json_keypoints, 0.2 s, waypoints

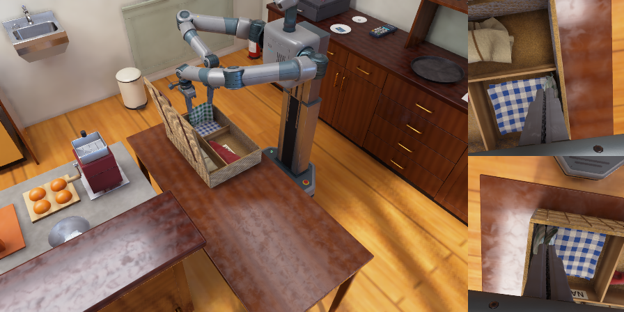R 452 -210 153, 12 0 -99, 0 100 0, 2. L 589 -211 150, -2 1 -100, 0 -100 -1, 2. Base. Camera 1285 1265 1403, -39 -58 -71, -82 57 -1
{"right": {"points": [437.8, -209.5, 271.9, 451.7, -220.8, 152.7, 451.6, -199.0, 152.7]}, "left": {"points": [592.0, -212.0, 269.9, 589.3, -222.4, 149.9, 589.4, -200.3, 150.0]}, "base": [0.0, 0.0, 0.000]}

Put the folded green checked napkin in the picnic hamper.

{"right": {"points": [438.0, -202.5, 270.9, 451.8, -214.3, 151.8, 451.8, -191.4, 151.7]}, "left": {"points": [592.3, -204.0, 269.8, 589.6, -214.9, 149.8, 589.6, -191.9, 149.9]}}
